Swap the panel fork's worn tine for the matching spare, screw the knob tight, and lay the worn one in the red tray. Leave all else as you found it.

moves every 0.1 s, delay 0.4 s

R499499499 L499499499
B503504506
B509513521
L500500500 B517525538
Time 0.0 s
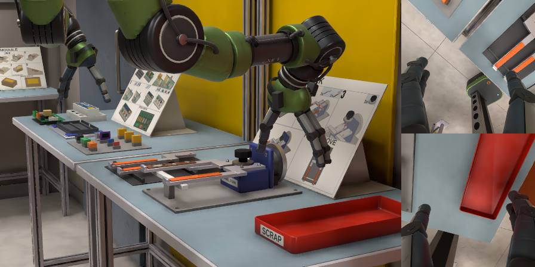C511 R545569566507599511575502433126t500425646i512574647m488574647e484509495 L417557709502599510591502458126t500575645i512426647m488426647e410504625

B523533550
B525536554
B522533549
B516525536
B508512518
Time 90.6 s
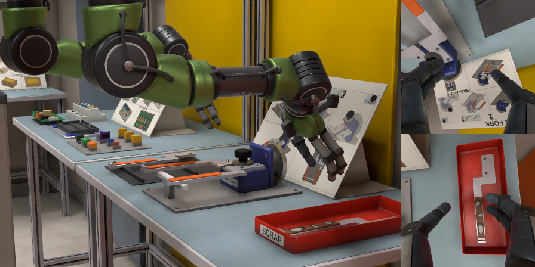C511 R561576568540587528546507412060t500461645i512537647m488538646e467519503 L508566666546588508504489599079t500549645i512452647m488452647e408519597

hold
hold
hold
hold
hold
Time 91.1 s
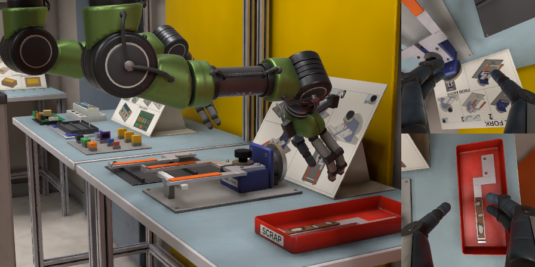C511 R561576568540587528546507412060t500461645i512537647m488538646e467519503 L508566666546588508504489599079t500549645i512452647m488452647e408519597

done
